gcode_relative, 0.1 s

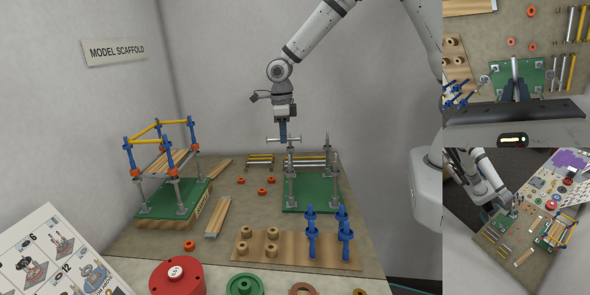R 529 54 1006, 0 0 -100, 27 -96 0, 11. Base. Camera 263 864 1317, 50 -79 -35, -86 -49 -14

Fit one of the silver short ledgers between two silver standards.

G91 G1 X-17.2 Y12.2 Z8.7 A0.0 B0.0 C0.0 S0.0
